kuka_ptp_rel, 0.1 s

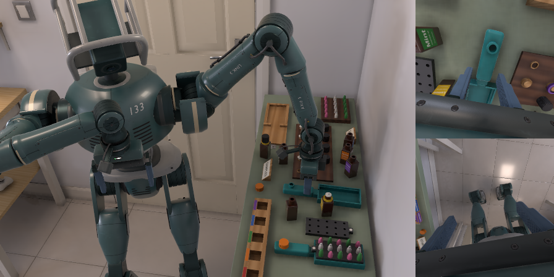R joints 108 12 -78 113 -68 97 -76, 288 20 242, 0 0 -100, 0 -100 0, 110. L joints 160 36 121 121 1 18 2, 186 535 43, 0 1 -100, -93 37 1, 44. Torso joints 372. Base. Camera 1060 186 952, -79 5 -61, 12 99 -7

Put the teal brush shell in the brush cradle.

R: PTP_REL {A1 -0.03, A2 0.04, A3 -0.01, A4 -0.01, A5 -0.02, A6 0.00, A7 -0.06}
L: PTP_REL {A1 -1.12, A2 1.06, A3 0.74, A4 -0.53, A5 0.24, A6 -0.78, A7 0.37}
